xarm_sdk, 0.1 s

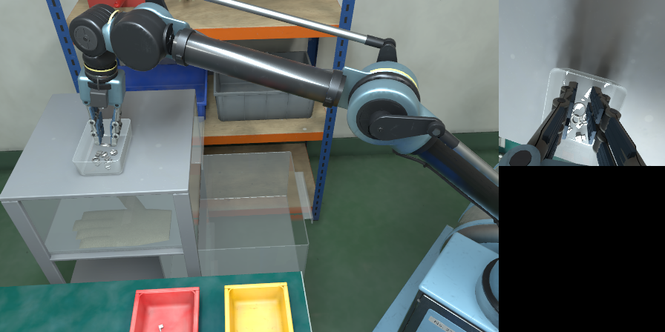R 698 -885 917, 10 -13 -99, -70 69 -17, 22. Camera 1043 -136 1513, -54 -49 -68, -67 75 -1
arm.set_servo_cartesian([697.9, -885.4, 916.7, -170.5, -1.4, -135.0])
arm.set_gripper_position(155)

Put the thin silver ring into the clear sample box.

arm.set_servo_cartesian([698.0, -885.8, 913.8, -170.5, -1.4, -135.0])
arm.set_gripper_position(86)
